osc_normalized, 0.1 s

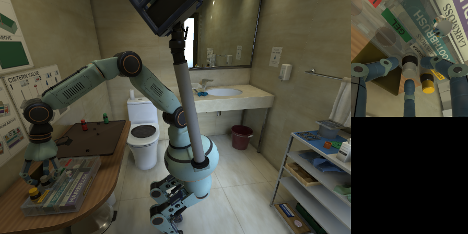R 495 312 77, 17 13 -98, -34 94 6, 40, tips 0 -28 146, 24 14 146, -24 14 146. Base. Camera 72 838 516, -11 -90 -41, -99 13 -2

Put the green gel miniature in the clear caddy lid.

[0.003, -0.006, 0.063, 0.000, 0.000, 0.000, 0.43, 0.000, 0.000, 0.000, 0.000, 0.000, 0.000, 0.000, 0.000, 0.000, 0.000, 0.000, 0.000]
